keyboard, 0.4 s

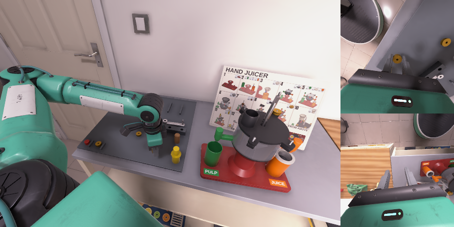R 604 204 82, 0 100 0, -99 0 11, 43. L -60 496 367, 0 100 0, -21 0 98, 25. Base. Head 36 40. Camera 566, 0 64 76, 100 0 0

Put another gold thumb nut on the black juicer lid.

L> d71 r69 s22 q17 x8
